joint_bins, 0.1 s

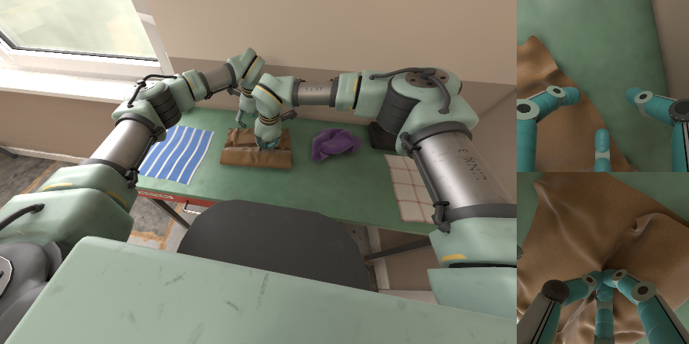R joints 94 4 -104 84 -122 87 50, 539 58 770, 20 3 -98, -97 -12 -20, 0, tips 0 -7 147, 7 3 149, -2 4 148. L joints 82 19 -82 65 -140 103 23, 656 136 771, 18 3 -98, 97 16 18, 56, tips 0 36 147, 31 -18 146, -31 -18 146. Torso joints 224. Base. Head 10 56. Camera 97 13 1248, 55 10 -83, 17 -99 0

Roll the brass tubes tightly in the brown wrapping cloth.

128 128 128 128 128 128 128 94 128 128 128 128 128 128 128 128 128 127 128 128 128 127 127 129 101 128 128 128 128 128 128 128 128 128 128 128 128 128 128 128
